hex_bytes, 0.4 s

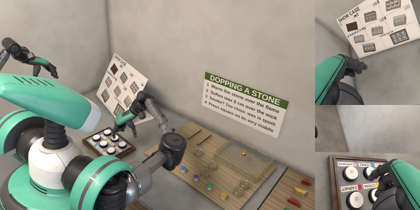R -147 836 1051, 0 100 0, -100 0 -9, 58, tips 15 -5 124, 15 94 126, 6 43 75, -10 40 66, -21 40 59. L -512 607 1165, 0 100 0, -59 0 -81, 96, tips 15 12 123, 21 -106 124, 4 -106 125, -13 -107 122, -28 -104 102. Base. Camera 932, 1 53 85, 100 -1 0

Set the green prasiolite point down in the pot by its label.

A704B77FD7F18068A3AD58158C672781775771F800800800800800800800800800800800800800800800000800800800800800800800800800800800800800800800800800800
